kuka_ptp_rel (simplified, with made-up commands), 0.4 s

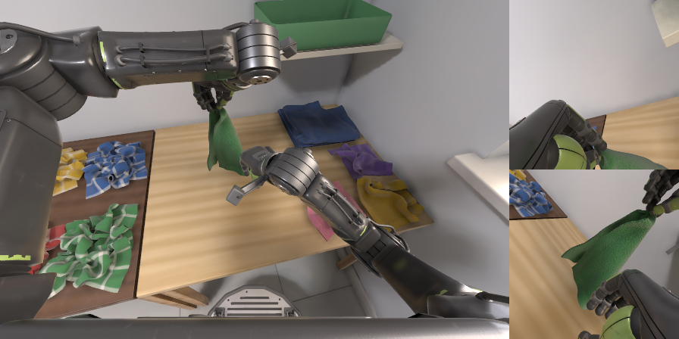R joints 34 12 -47 128 14 -98 29, 412 5 954, 16 3 -99, 86 49 16, 28, tips 15 25 125, 21 68 125, 4 69 125, -13 69 122, -28 71 109. L joints 105 15 -93 97 58 -115 113, 529 87 1106, 19 18 -96, -72 -64 -26, 0, tips 11 -44 123, 23 -51 126, 3 -50 125, -13 -47 122, -27 -49 109. Torso joints 431. Base. Head 0 52. Camera 99 0 1393, 62 0 -79, 0 -100 0

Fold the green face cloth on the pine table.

R: PTP_REL {A1 11.05, A2 -1.29, A3 -12.59, A4 -4.30, A5 3.04, A6 -1.07, A7 0.16}
R: GRIP(28.7)
L: PTP_REL {A1 0.05, A2 0.00, A3 0.04, A4 0.01, A5 0.04, A6 -0.04, A7 -0.02}
